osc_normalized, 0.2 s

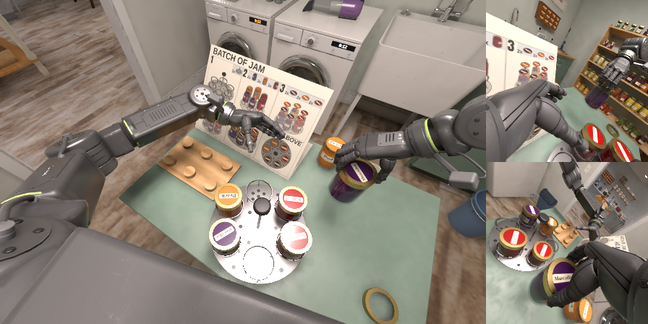R 418 -139 227, 0 -1 -100, 12 99 -1, 65, tips 13 -2 105, 18 75 105, 4 77 105, -11 72 102, -23 73 92. L 475 70 191, -62 -71 -35, -75 66 -1, 81, tips 12 10 103, 18 -89 104, 3 -89 105, -11 -90 102, -23 -85 87. Base. Camera 123 22 601, 54 17 -82, 30 -95 0

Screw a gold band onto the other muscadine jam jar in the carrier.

[-0.032, 0.197, 0.037, -0.003, 0.002, 0.460, -0.26, 0.000, 0.000, 0.000, 0.000, 0.000, 0.000, 0.000, 0.000, 0.000, 0.000, 0.000, 0.000, 0.000, 0.000, 0.000, -0.117, -0.184, -0.008, -0.003, 0.014, 0.022, -1.00, 0.000, 0.000, 0.000, 0.000, 0.000, 0.000, 0.000, 0.000, 0.000, 0.000, 0.000, 0.000, 0.000, 0.000, 0.000, 0.000, 0.000, 0.000]
